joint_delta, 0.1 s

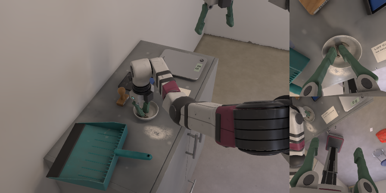R joints 102 -1 20 -158 115 -152, 525 52 1155, 0 0 -100, 0 -100 0, 100. L joints 47 15 48 16 -94 28, 553 305 824, 0 0 -100, 43 -90 0, 8. Torso joints 773. Camera -174 520 1653, 68 -21 -70, -34 -94 -4

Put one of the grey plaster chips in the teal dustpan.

R503500492500496498500 L503497488494508500501
